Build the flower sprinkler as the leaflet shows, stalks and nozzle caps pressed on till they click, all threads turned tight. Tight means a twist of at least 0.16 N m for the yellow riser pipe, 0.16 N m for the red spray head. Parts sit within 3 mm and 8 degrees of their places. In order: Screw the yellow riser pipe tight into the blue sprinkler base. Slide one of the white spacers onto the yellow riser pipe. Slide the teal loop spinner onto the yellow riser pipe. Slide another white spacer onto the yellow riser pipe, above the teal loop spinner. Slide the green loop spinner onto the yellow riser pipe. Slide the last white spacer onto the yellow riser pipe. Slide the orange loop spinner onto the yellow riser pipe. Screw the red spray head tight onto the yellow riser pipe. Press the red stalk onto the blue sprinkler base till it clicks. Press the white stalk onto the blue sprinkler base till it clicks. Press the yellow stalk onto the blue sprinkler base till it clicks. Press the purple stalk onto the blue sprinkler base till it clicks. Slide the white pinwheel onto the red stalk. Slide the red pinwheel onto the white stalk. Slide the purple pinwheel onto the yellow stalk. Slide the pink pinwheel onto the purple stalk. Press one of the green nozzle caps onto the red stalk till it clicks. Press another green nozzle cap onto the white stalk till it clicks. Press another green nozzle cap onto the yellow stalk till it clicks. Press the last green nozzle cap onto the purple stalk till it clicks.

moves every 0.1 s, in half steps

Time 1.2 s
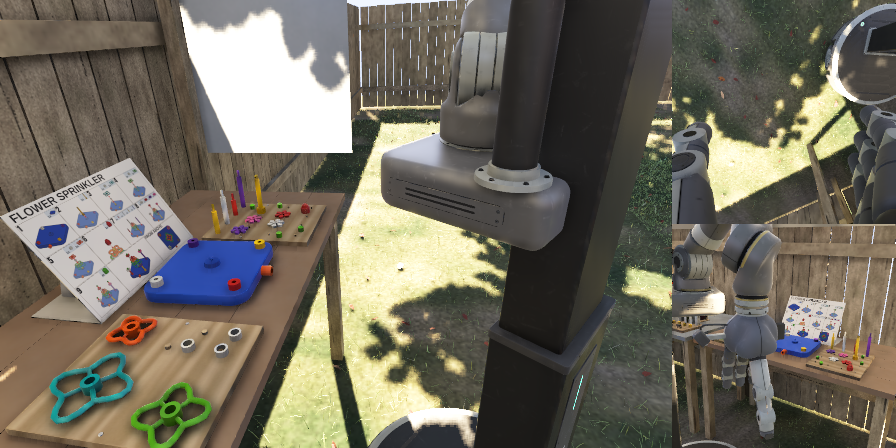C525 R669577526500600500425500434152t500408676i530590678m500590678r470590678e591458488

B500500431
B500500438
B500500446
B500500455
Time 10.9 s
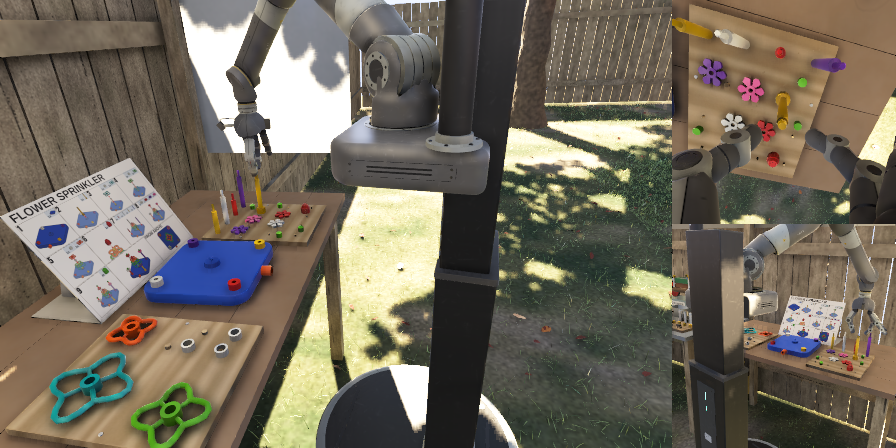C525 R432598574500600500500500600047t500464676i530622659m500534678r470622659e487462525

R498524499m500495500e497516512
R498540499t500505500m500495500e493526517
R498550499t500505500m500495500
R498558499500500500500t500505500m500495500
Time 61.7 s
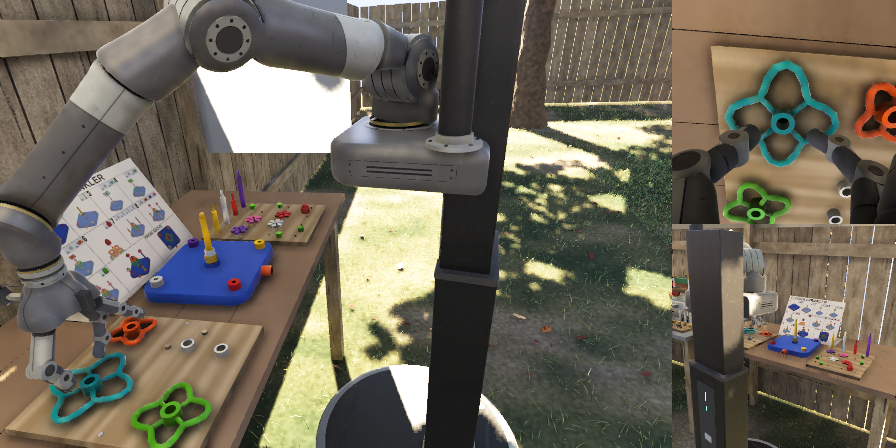C525 R385624384500600500518500598051t500462676i530625657m500536678r470625657e462495398

hold
hold
R500514500t500505500m500495500
R500528500
R499532502t500505500m500495500
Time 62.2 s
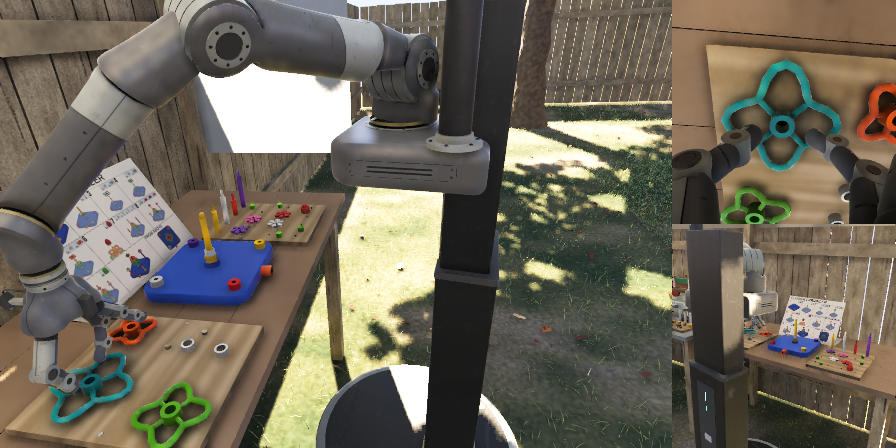C525 R385627384500600501517499598045t500465676i530625657m500533678r470625657e461498398

R498528499t500505500m500495500
R500520500t500505500m500495500
R500512500t500505500m500495500
Rt500505500m500495500
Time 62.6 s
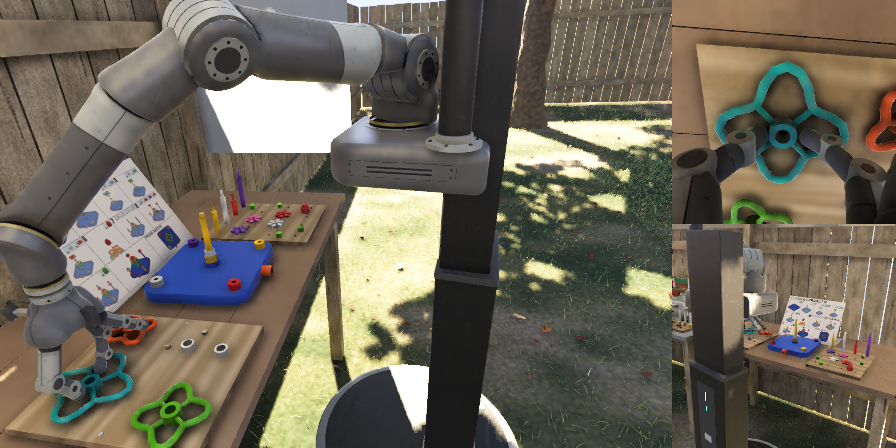C525 R385632384500600500518500598035t500470676i530625657m500528678r470625657e460501398

Rt500505500m500495500
Rt500505500m500495500
Rt500504498i500499501m500492497r500499501
Rt500509497i500495504m500484494r500495504
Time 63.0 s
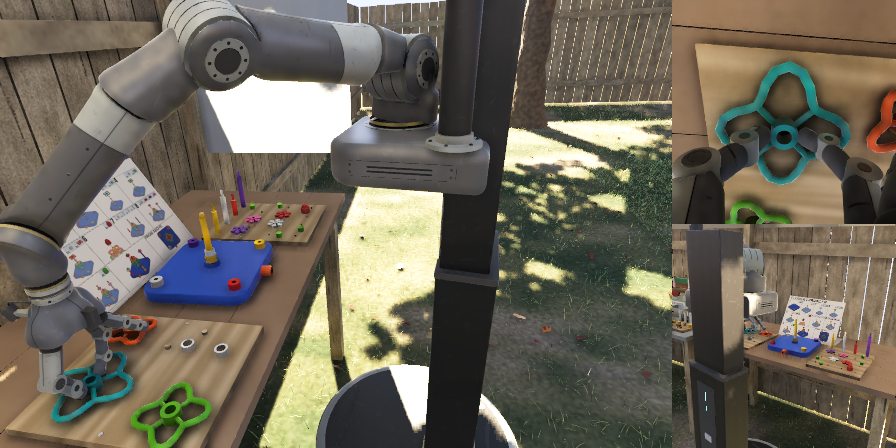C525 R385632384500600500518500598028t500473676i530624658m500524678r470624658e460501398

Rt500513495i500491507m500477491r500491507
Ri500492506m500479492r500492506
Rt500515495i500492506m500478492r500492506
R499498502i500492505r500492505
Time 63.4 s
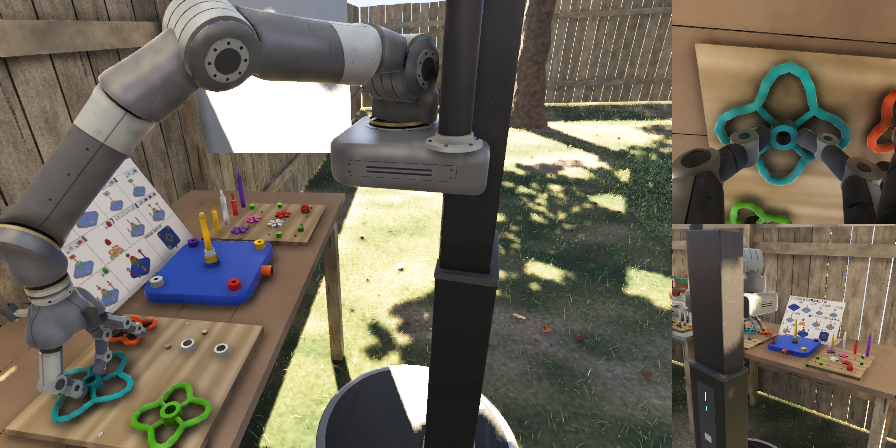C525 R385632384500600500518500598026t500474675i530614666m500523678r470614666e460501398

R499486502i500492505r500492505
R501468502i500492505r500492505
R502438507i500492505r500492505
R506412516i500492505r500492505e520432501
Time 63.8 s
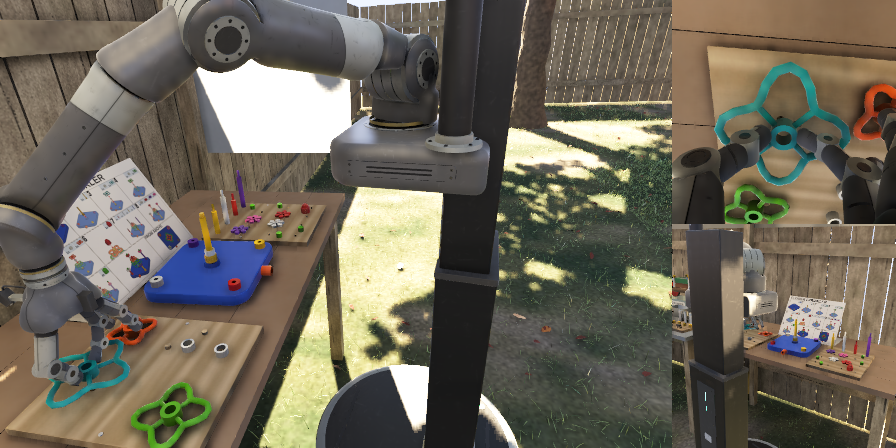C525 R385625384500600500517500598026t500474675i530605671m500523678r470605671e462495398

R511396536i500491504r500491504e526414511
R518394555498498499500e527404524
R522400577i500495502r500495502
R526412592501498498500
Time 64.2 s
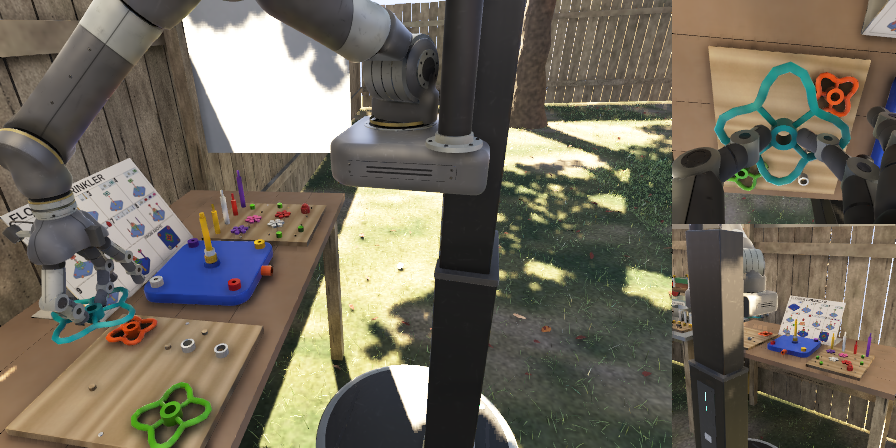C525 R389600399499600499517501599026t500474675i530596675m500523678r470596675e468474403

R530428602
R532440609501498498500
R533450615501496498500
R536458618
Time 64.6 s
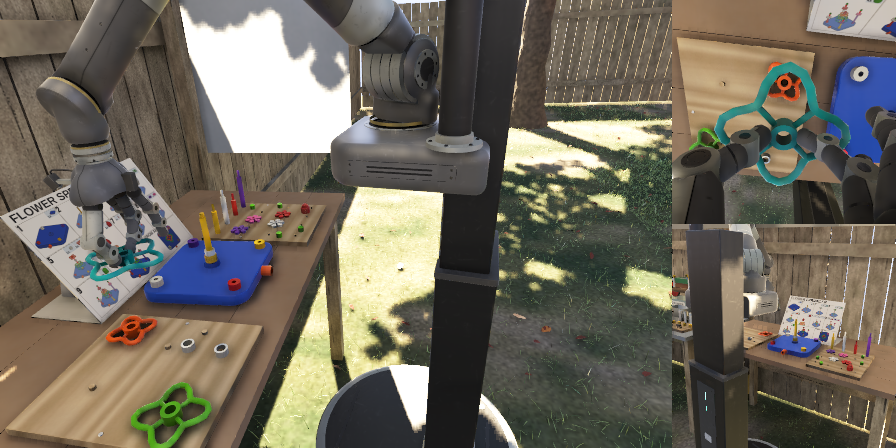C525 R396587423499600499514501599026t500474675i530595676m500523678r470595676e473457415

R535468620501498498500
R535476622499498498500
R537484622499496498500
R536488624
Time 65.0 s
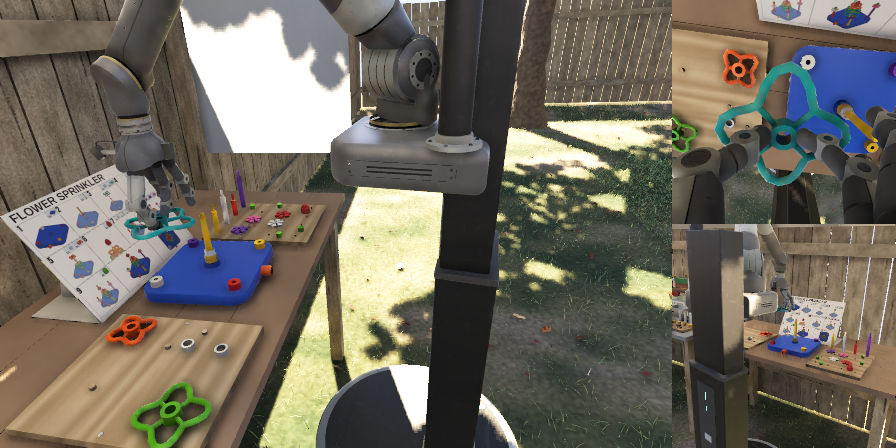C525 R404583450500600498512502599026t500474675i530595676m500523678r470595676e474447429

R537496622500498500500
R535504620500498500500
R532512609501498498500
R527520590
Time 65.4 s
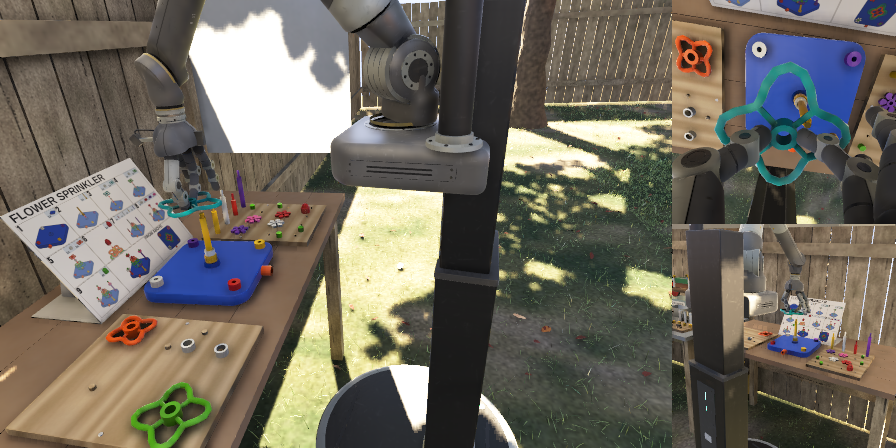C525 R412584475500600497510503599026t500474675i530595676m500523678r470595676e473444443

R517524559500498500500
R508522529
R503512511
hold
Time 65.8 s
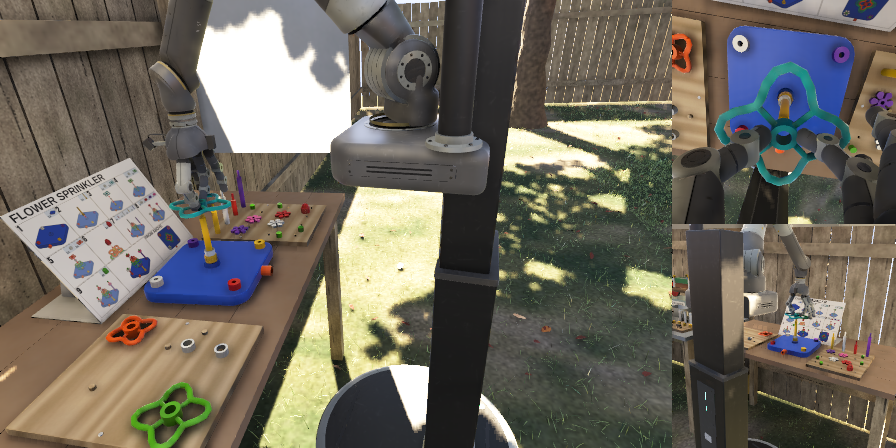C525 R414588481500600497509503600026t500474675i530595676m500523678r470595676e470445448

R500500500
hold
R500502500502500501500
R501506498504500501500
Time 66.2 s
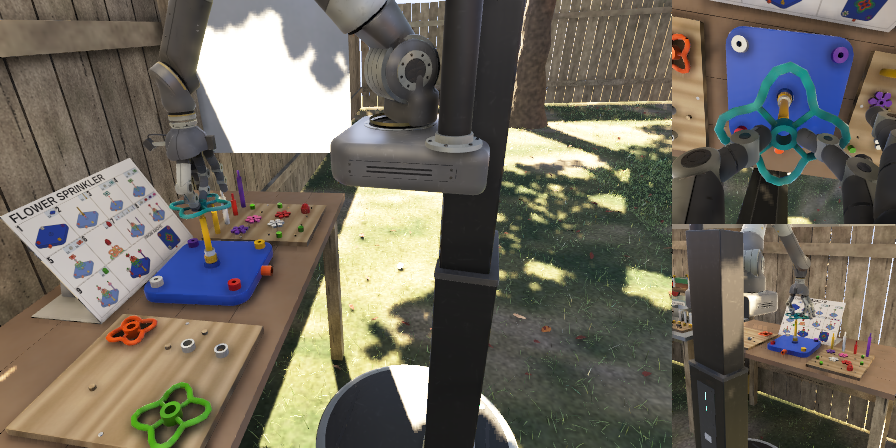C525 R414588481499600498509502600026t500474675i530595676m500523678r470595676e470446448

R499512496506500502500
R501516498
R500520500
R500522500
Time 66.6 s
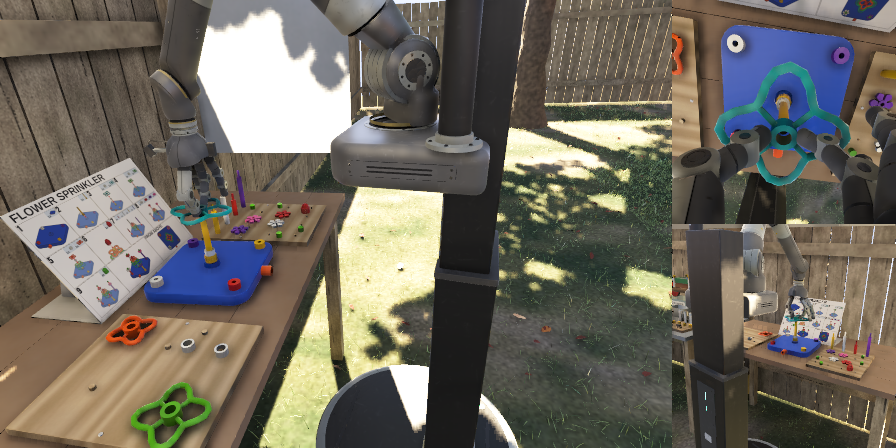C525 R414592481499600500509500600026t500474675i530595676m500523678r470595676e468447446

R500524500
R502538501502500501500
R500552500
R500560500
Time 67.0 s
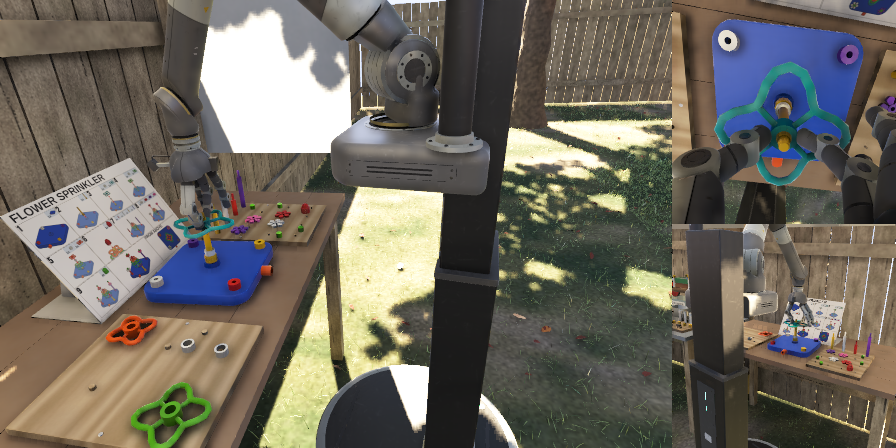C525 R413602481499600501509499600026t500474675i530595676m500523678r470595676e463452447

R499560502e465536507
R500558500e467538507
R500554500
R502540501
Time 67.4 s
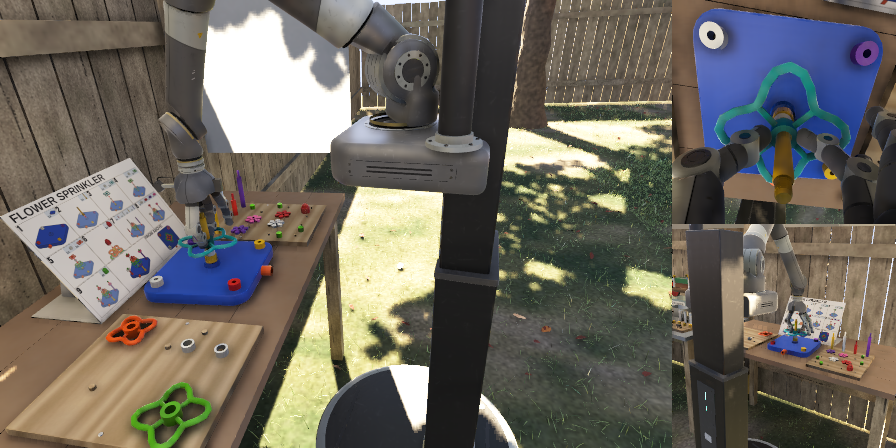C525 R414615481499600501509499600026t500474675i530595676m500523678r470595676e456460449

R502522501
hold
R500500500
hold
R500500500
Rt500511497m500484495
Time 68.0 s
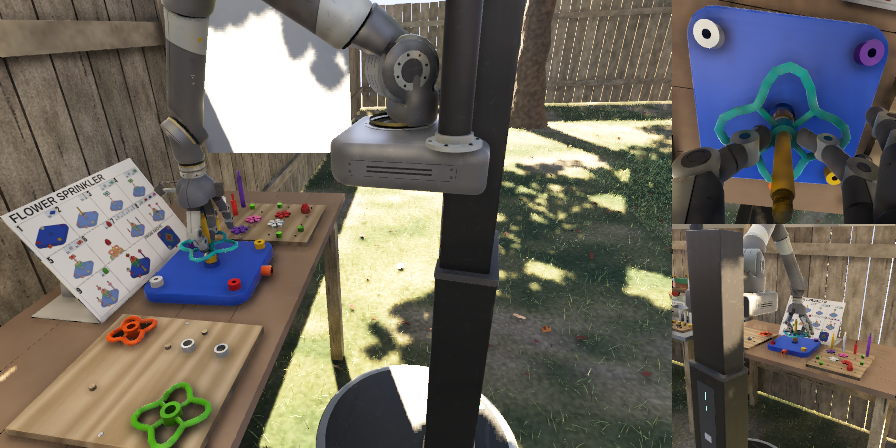C525 R414616481499600501509499600026t500474675i530595676m500523678r470595676e454462450

Rt500504499m500494498
R500502500t500499500m500501500
Rt500498500m500502500
R500500500t500496500m500503500
